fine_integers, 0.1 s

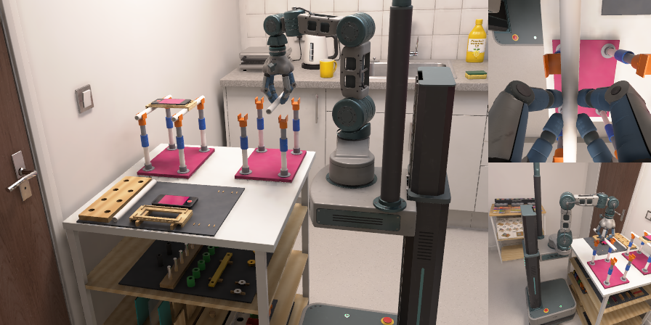R 346 -258 1097, 0 0 -100, 70 -71 0, 26, tips 0 -22 155, 23 0 156, 0 23 156, -22 0 156. Base. Camera -64 1465 1578, 28 -88 -38, -96 -28 -6
34554,-25833,109746,29038,11977,-42,2592,0,-2206,15527,2300,0,15596,0,2286,15568,-2211,0,15577,0,0,0

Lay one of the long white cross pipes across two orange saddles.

32739,-30517,109171,29004,11939,-92,1099,0,-493,14687,-700,100,13796,100,-555,13820,589,100,13877,2,-1,3
